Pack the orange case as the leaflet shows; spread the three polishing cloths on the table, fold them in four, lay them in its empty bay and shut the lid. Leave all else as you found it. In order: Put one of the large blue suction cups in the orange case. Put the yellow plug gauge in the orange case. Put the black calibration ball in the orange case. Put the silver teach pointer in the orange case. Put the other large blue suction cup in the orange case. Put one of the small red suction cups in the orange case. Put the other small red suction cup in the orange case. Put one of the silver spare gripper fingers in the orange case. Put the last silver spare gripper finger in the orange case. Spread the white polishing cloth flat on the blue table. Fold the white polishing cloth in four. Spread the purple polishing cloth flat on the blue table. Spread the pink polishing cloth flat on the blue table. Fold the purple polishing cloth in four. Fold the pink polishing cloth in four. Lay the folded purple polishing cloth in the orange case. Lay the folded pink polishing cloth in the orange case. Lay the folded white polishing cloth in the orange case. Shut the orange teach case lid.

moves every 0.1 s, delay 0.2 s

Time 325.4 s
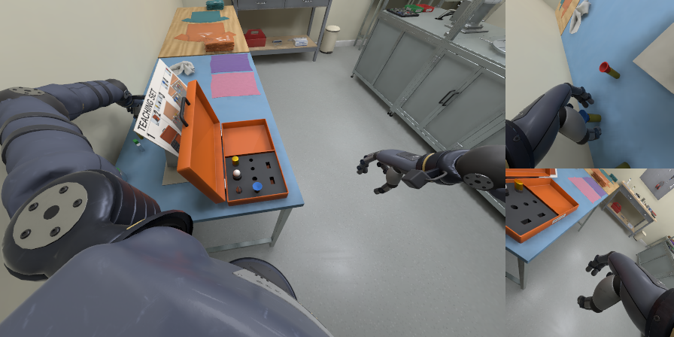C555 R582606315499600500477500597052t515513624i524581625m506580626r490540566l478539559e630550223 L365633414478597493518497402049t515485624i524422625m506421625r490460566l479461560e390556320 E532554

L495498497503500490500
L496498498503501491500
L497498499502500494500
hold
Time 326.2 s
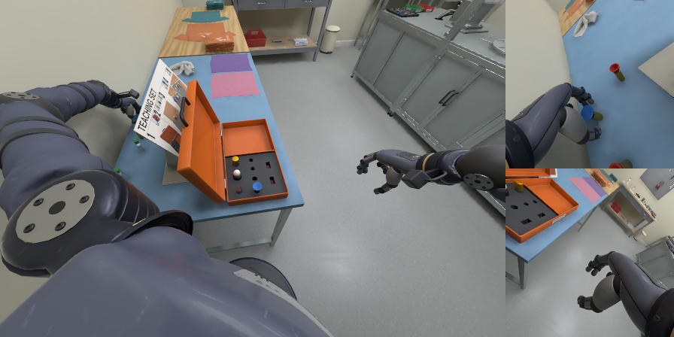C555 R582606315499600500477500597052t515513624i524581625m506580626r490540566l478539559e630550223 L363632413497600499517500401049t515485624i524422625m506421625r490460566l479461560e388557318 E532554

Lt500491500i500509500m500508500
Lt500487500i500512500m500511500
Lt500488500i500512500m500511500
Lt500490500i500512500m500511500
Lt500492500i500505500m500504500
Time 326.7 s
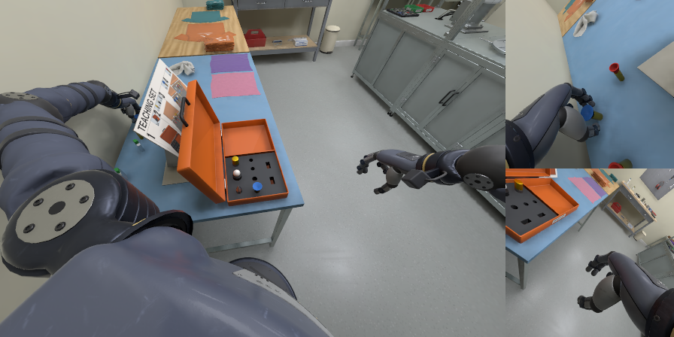C555 R582606315499600500477500597052t515513624i524581625m506580626r490540566l478539559e630550223 L362632413496600499517500401031t515476624i524431625m506430625r490460566l479461560e388557318 E532554

Lt500498500i499505500m500505500
Lt500498500m500504500
Lm500501500
Lt501493499i500504499m500502499r500500498l500500498
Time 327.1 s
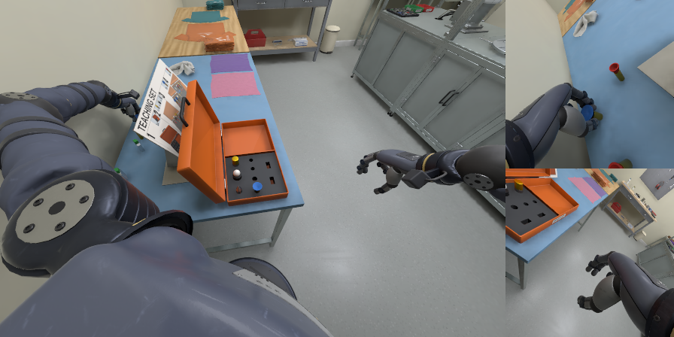C555 R582606315499600500477500597052t515513624i524581625m506580626r490540566l478539559e630550223 L362632413496600499517500401015t515468624i524439626m506437625r490460566l479461560e388557318 E532554

Lt501493498i500504498r500500497
Lt501495498l501500497
Lt501495498i499504498r500500497
Lt501494498i499505499m500503499r500500497l501499497
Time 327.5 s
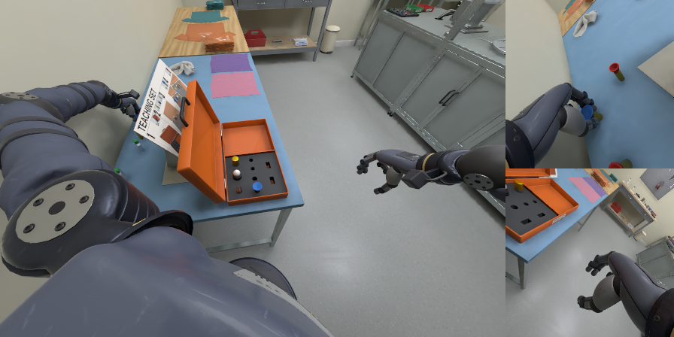C555 R582606315499600500477500597052t515513624i524581625m506580626r490540566l478539559e630550223 L362632413496600499517500401012t515466624i524440625m507439625r490460564l479461558e388557318 E532554

Lt501493498r500500497
Lt501492498r500500497l500500498
Li499506498m499503499r500500497l500500498
Ll500500498
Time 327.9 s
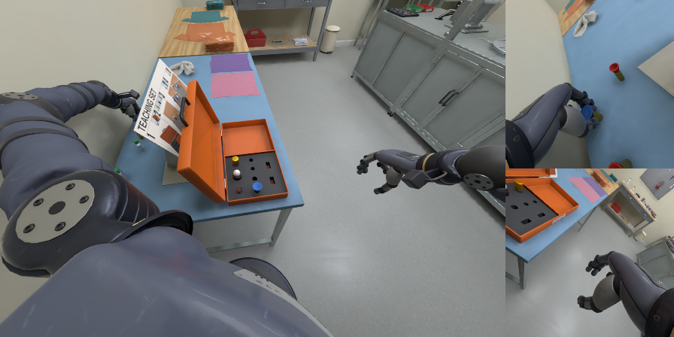C555 R582606315499600500477500597052t515513624i524581625m506580626r490540566l478539559e630550223 L362632413496600499517500401011t515466623i524441625m507440625r490460561l479460555e388557318 E532554

Lr500499497l500499498
hold
L500498500
L500495500r499499499l500499499
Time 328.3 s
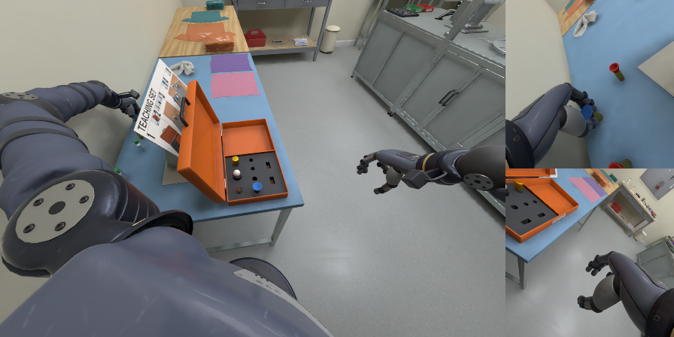C555 R582606315499600500477500597052t515513624i524581625m506580626r490540566l478539559e630550223 L362632413496600499517500401011t515466624i524441625m506440624r490460558l479460552e388557318 E532554

L500492500
L500491500
L500491500r500498499
L501491500
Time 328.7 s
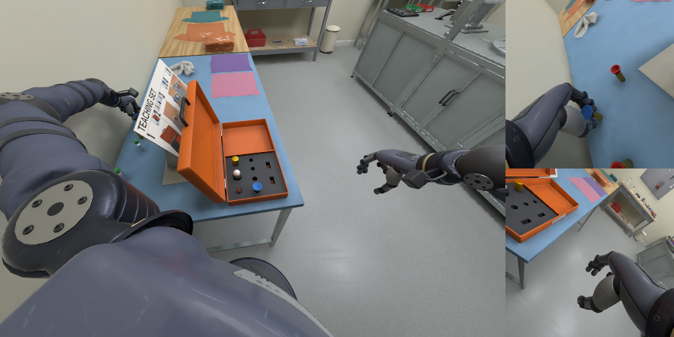C555 R582606315499600500477500597052t515513624i524581625m506580626r490540566l478539559e630550223 L362630413496600499517500401011t515466624i524441625m506440624r490459556l478459551e388556317 E532554

L501493500
hold
Lt501490497i498507498m500504498
Lt501489497
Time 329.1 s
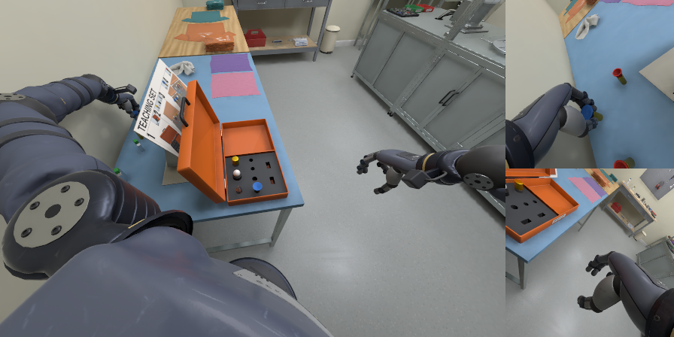C555 R582606315499600500477500597052t515513624i524581625m506580626r490540566l478539559e630550223 L363627413496600499517500401011t515466624i524441625m506440624r490457556l478459551e387556316 E532554

Lt502488496i498508497m500505498
hold
hold
L500493500
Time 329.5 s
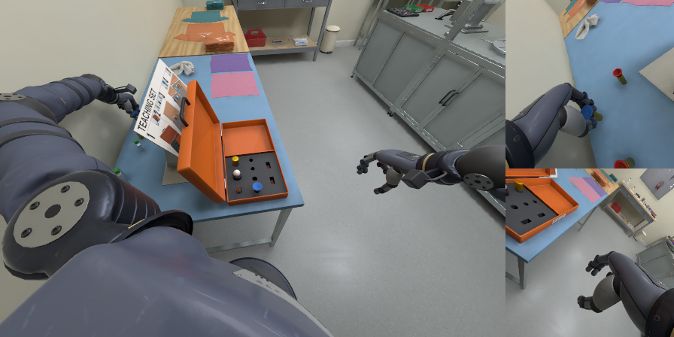C555 R582606315499600500477500597052t515513624i524581625m506580626r490540566l478539559e630550223 L363627413496600499517500401010t514466623i523441625m506441624r490457556l478459551e387556316 E532554

L500485500
L500475500
L502466500
L504457503
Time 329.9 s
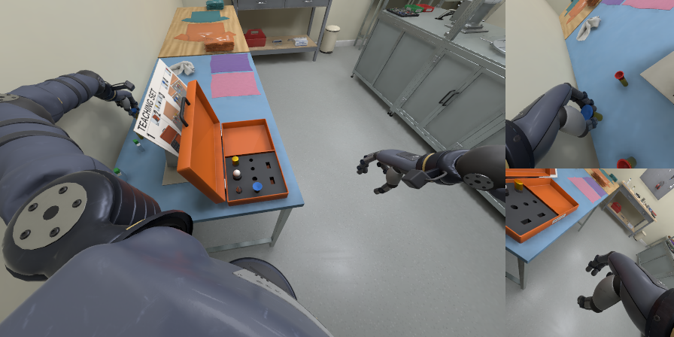C555 R582606315499600500477500597052t515513624i524581625m506580626r490540566l478539559e630550223 L362623413496600499517500401010t515466623i523441625m506441624r490457556l478459551e386556315 E532554

L506451505
L508449507
L509449508
L510449508
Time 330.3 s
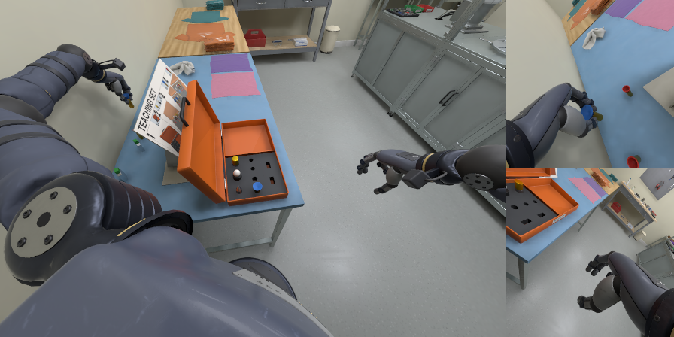C555 R582606315499600500477500597052t515513624i524581625m506580626r490540566l478539559e630550223 L364604415497600500517500402010t515466623i523441625m506441624r490457556l478459551e385555313 E532554

L509449508
L509449508
L509450508
L510449508
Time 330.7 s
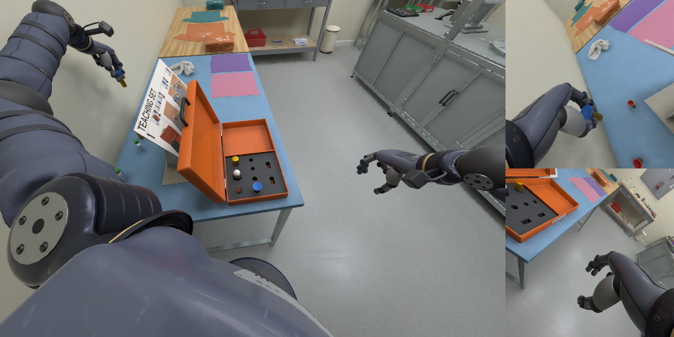C555 R582606315499600500477500597052t515513624i524581625m506580626r490540566l478539559e630550223 L368582418497600499517500401010t515466623i523441625m506441624r490457556l478459551e388551317 E532554

L512450506
L520456500500502500500e512477508
L529464493499504499500
L537479484499505498500t501488497
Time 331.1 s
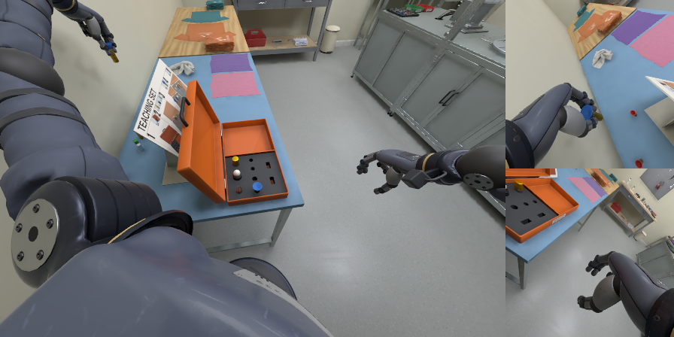C555 R582606315499600500477500597052t515513624i524581625m506580626r490540566l478539559e630550223 L373561421497600499517500401010t515466623i523441625m506441624r490457556l478459551e397542325 E532554

L543492478499506498500
L544500475499507498500
L545500475499508497500
L546501474499508497500
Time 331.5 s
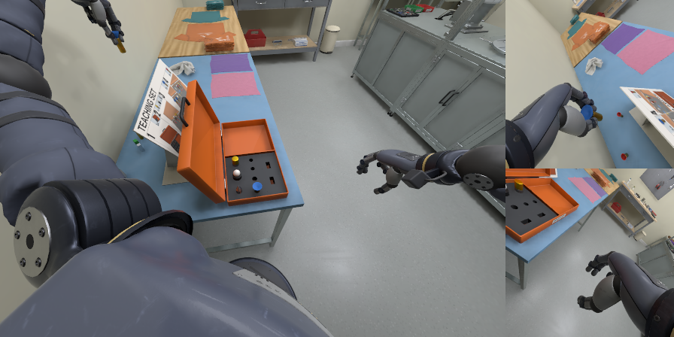C555 R582606315499600500477500597052t515513624i524581625m506580626r490540566l478539559e630550223 L389554414499600499509499400010t514466624i523441625m506441624r490457556l478459551e393542322 E532554

L547500474499508497500
L547500474499507497500t501490497m500504499
L546501475499507496500i499507498
L546501475499508496500
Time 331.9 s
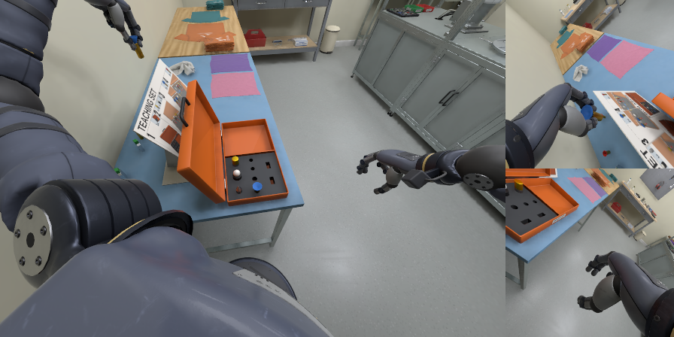C555 R582606315499600500477500597052t515513624i524581625m506580626r490540566l478539559e630550223 L409554403502600498498498400010t514466624i523441625m506440624r490457556l478459551e387548316 E532554

L546500475499508497500t501491497
L547500475499508497500t501492498m500503499
L547500475498507497500t501493498i499506498
L546500475498507497500
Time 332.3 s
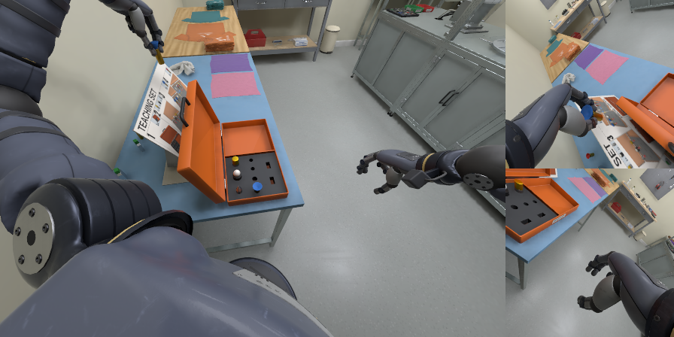C555 R582606315499600500477500597052t515513624i524581625m506580626r490540566l478539559e630550223 L428554393505600498487498401010t514466624i524441625m506440625r490457556l478459551e386550314 E532554

L546500475499508497500t501493498i499505498m501502498
L546500475499508497500t501494498
L546500475499507497500m500502499e506492505
L546500475499507497500t502492498i498506498m500503499
